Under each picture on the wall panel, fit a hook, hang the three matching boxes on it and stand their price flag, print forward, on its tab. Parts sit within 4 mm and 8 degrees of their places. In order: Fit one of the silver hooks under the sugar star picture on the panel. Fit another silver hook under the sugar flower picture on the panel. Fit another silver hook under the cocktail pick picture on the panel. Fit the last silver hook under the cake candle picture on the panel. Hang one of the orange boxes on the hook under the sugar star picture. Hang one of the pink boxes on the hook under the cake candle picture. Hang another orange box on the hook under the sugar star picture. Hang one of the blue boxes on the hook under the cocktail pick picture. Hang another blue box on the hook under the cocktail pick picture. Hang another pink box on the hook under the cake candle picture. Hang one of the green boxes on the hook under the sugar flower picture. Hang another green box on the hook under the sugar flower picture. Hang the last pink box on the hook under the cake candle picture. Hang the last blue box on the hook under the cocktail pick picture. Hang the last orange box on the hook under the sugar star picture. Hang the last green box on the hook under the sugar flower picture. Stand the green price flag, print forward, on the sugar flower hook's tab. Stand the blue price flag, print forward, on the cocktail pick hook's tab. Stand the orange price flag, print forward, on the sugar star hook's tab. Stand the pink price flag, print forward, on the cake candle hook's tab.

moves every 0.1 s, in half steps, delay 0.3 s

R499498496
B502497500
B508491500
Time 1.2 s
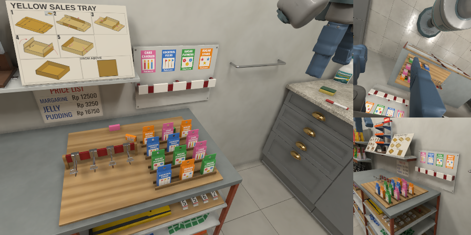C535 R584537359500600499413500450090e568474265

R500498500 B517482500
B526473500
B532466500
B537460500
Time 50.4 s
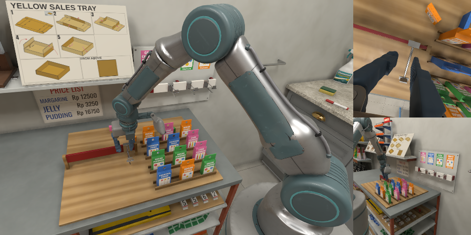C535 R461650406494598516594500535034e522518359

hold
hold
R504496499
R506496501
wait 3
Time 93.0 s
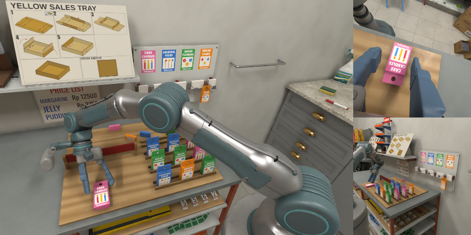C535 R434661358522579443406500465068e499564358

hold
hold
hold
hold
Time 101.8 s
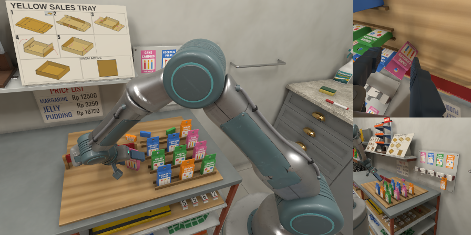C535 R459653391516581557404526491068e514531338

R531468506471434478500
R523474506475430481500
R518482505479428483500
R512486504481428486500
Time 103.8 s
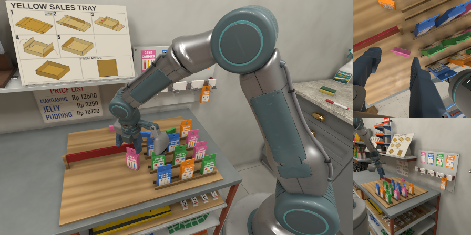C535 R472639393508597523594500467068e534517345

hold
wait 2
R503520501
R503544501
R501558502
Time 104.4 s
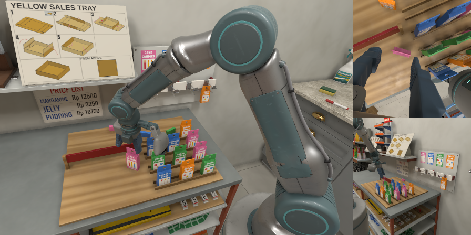C535 R472639393508597523594500467068e534517345

R501558502
R499548503
R498532504
R499516503
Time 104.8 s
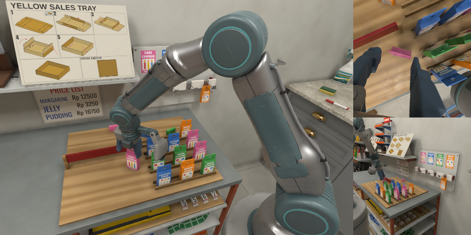C535 R472648393508597523594500467068e530520347

R503506501
R502500499
hold
R502498499500500500484
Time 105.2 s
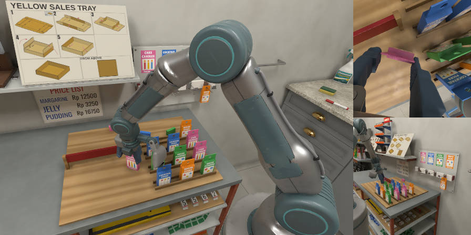C535 R471656394508597523594500466068e526524350

hold
hold
hold
R503492501
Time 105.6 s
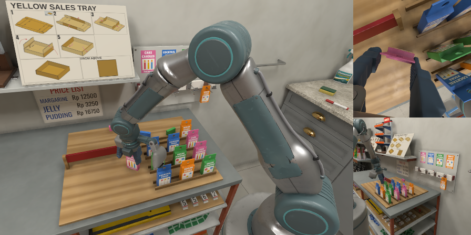C535 R471656394508597523594500467066e525525350

R503468501
R501438504500498500500
R496416515500494500500
R492408532501490502500
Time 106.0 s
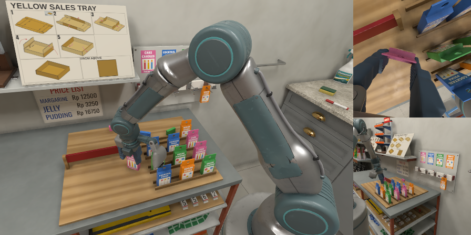C535 R471656394508597523594500467053e525524350

R498418554500484500500
R507434575500480500500
R521462589500476500500
R533484596501474502500
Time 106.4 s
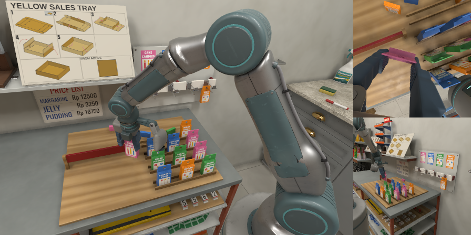C535 R470640398507597523596500471053e532519348

R538498600503474501500
R538500600503474501500
R540500599503474501500
R540498599501474502500
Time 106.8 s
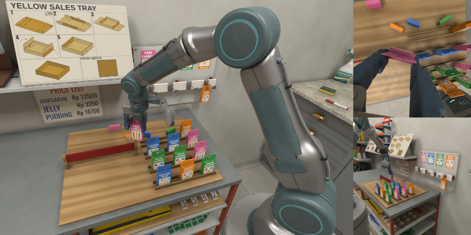C535 R475632419502597523600500490053e538518354

R539498597500472500500
R537500598502472499500
R537506598503474501500
R534512598503478501500
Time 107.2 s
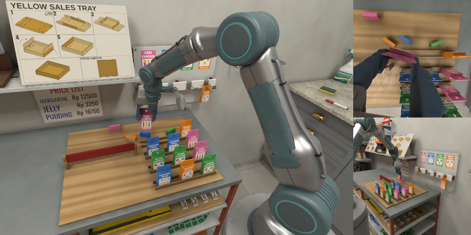C535 R483632440497597523599501510053e542520364

R528518592503480501500
R519518581501484502500
R506510559501492502500
R497500536
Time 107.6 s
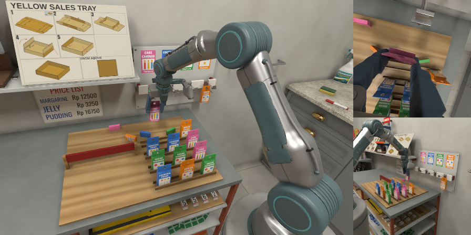C535 R489634459493597522596501527053e544527376

R496494515
R499494503502500499500
hold
R501498497
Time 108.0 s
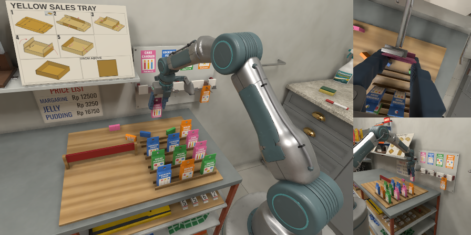C535 R491637474490597521594502534053e544535385

hold
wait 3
R501498497
hold
hold
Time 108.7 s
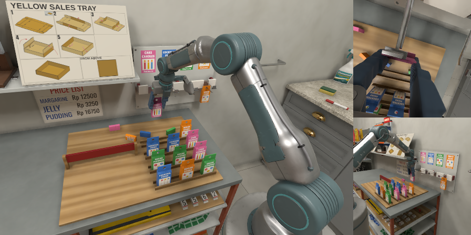C535 R491637474491597522594501534053e544535385

hold
R501496497
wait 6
R491502516
R485506534500502500500
R480508549
R479502555
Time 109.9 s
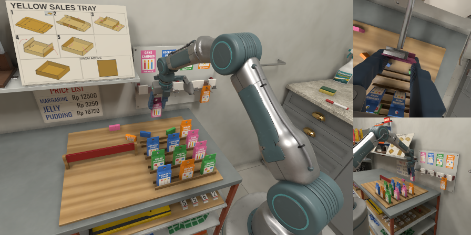C535 R491637474491597522594501534053e544535385

R478498561
R476496562
R482500548
R488504529
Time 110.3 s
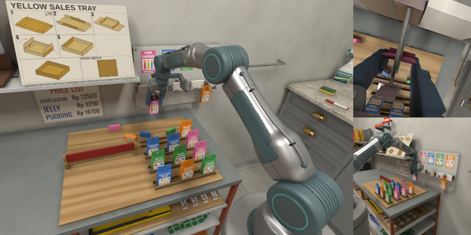C535 R486638485492597521594501534053e540545392

R496500512
hold
hold
hold
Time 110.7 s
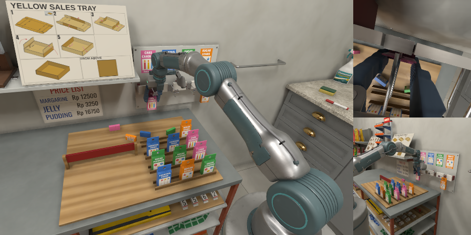C535 R482639494492597521594501534053e537560399

R501498497503500501511
hold
R502496496500500500500
hold
R509494484
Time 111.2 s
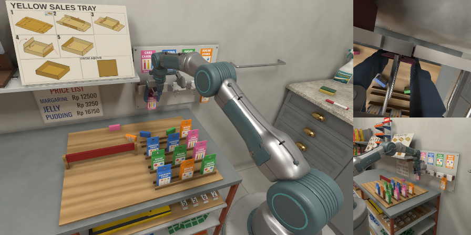C535 R482639495491597522594501534053e537560399

R521484459500502500500
R529458449498518501504
R527426458494544499500
R526416471489562498500
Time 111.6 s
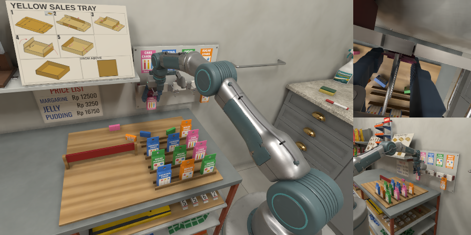C535 R482639494491597522594501534064e537558399

R525420476489572498500
R529432476488574501500
R532446469489574502500
R536462464488574503500
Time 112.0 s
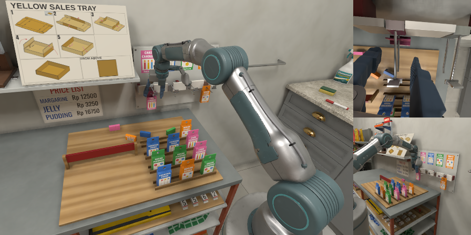C535 R488626485498598521600501506068e540546392

R538472460489574505500
R540478459492574506500
R537478458493574507500
R534482458491574508500
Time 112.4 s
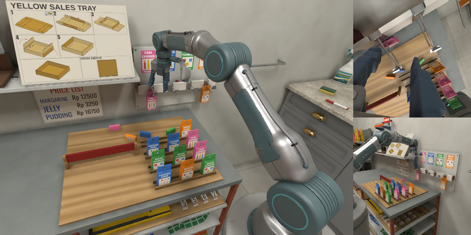C535 R494615479505599512588501452068e541542390

R535486459494574509500
R534492461495574511500
R533496459497572509500
R531506460497572509500
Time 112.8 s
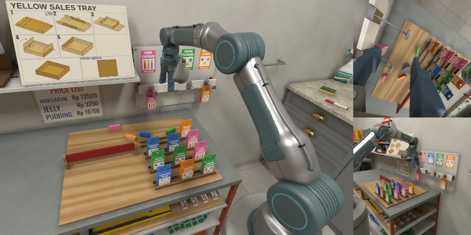C535 R502611470504600504549501413068e547534386

R529514464499574510500
R527526465501574512500
R524538464502574511500
R524554467504574509500
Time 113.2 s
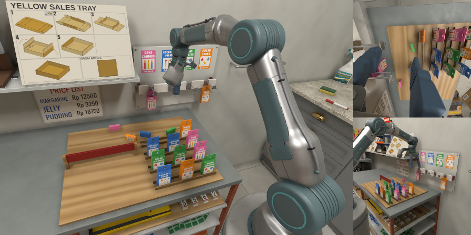C535 R509611462498600501495501400068e554524379

R522570468506572508500
R520578469507572507500
R517580472507570507500
R515566476506558506500
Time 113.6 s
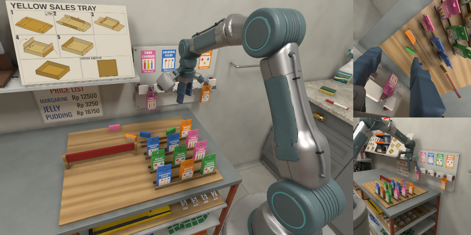C535 R514620455492600506442500418068e559518373

R512544482505540504500
R505522489504522502500
hold
R501500497
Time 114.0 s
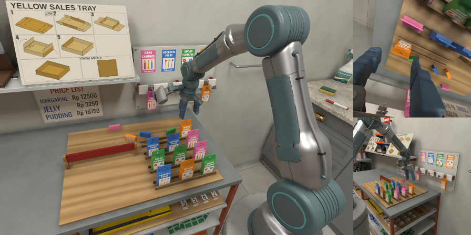C535 R518636449493599514410500456068e559517371

hold
hold
hold
hold
hold
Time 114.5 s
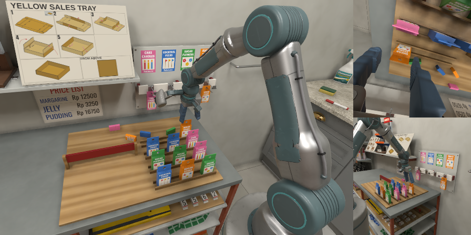C535 R518640448494598517406500465068e558517371

hold
R502520499
R503542501499500498500
R501556502
R501554502
R504544502
R507530503
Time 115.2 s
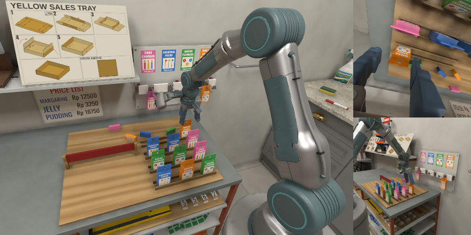C535 R519644448494599516406500465068e557519373

R506516501
R502506499
R501500497
hold
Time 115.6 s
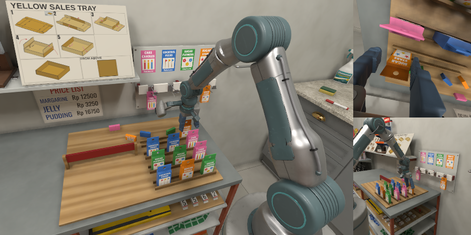C535 R519655449494599516406500465068e555524379

hold
R500498500500500500485
hold
hold
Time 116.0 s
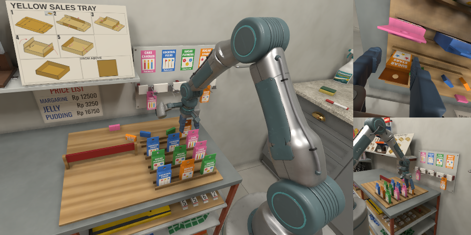C535 R519656449494599516406500465068e554524379

hold
R502492499
R502470499
R508448504
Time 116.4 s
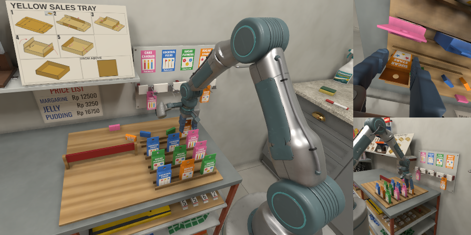C535 R519656449494599516406500465054e554524379

R528450527
R551464550
R563476566
R568480570
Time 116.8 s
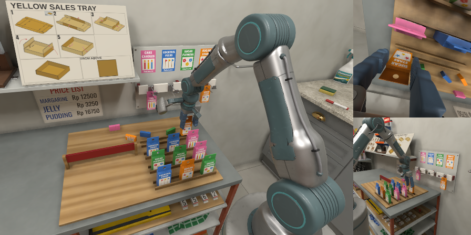C535 R520650450494599516406500465054e556522377

R568480570
R567478571503500501500
R567480571
R567480568
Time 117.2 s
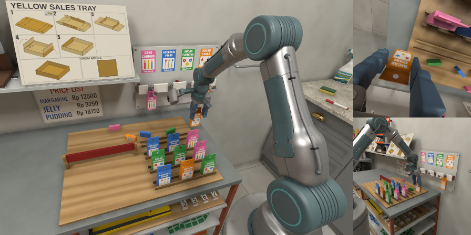C535 R534644465494599515406500465054e563523381

R567480568
R564480570
R555482567
R542484559
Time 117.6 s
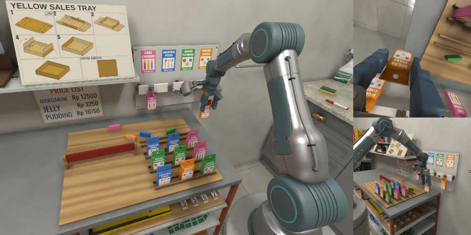C535 R549640480493598516406499465054e570527388

R520488544
R500492529
hold
hold
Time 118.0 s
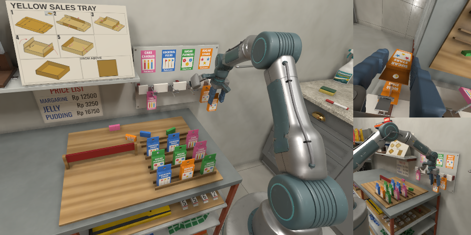C535 R560637495493599516406499465054e575534396

hold
hold
R499498498
hold
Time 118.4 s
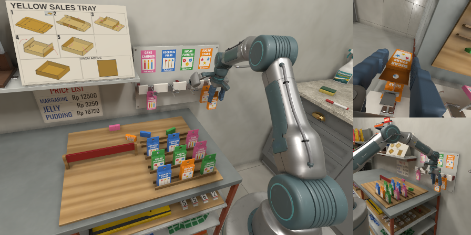C535 R559637497494598516406500465054e575537399

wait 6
R498496497
hold
hold
hold
hold
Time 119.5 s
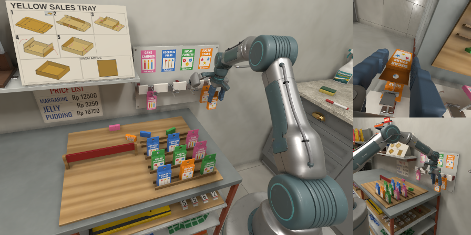C535 R559637497494598516406500465054e575537399

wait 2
R493496512
R487498528503500501500
R484502537
R482502538
R482498541
R482496541
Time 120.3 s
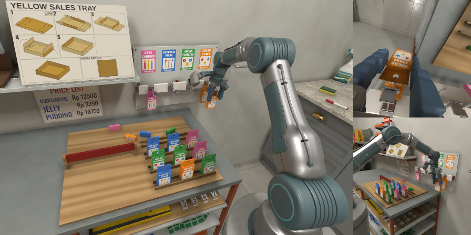C535 R558637501493598517406500465054e574540401

R488500532
R492504517
R496500505
hold
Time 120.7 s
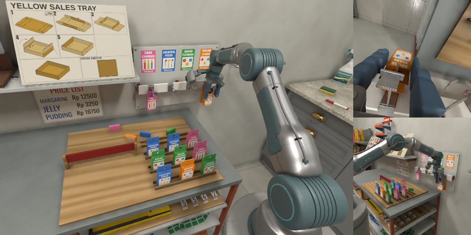C535 R554638510493598517406500465054e572550407

hold
R501498497
hold
hold
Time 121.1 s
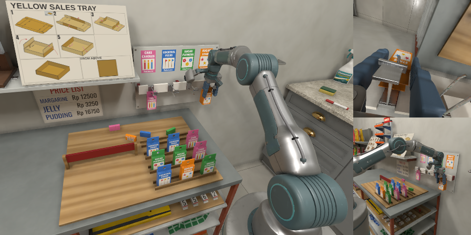C535 R553638513493598517406500465054e572553409

hold
R499496496500500500510
hold
hold
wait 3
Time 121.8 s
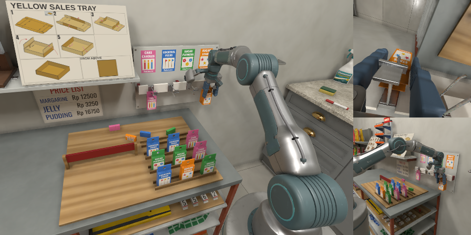C535 R553638513493598517406500465056e572554409

R503492483
R511486459
R515470432502500499504
R515456415
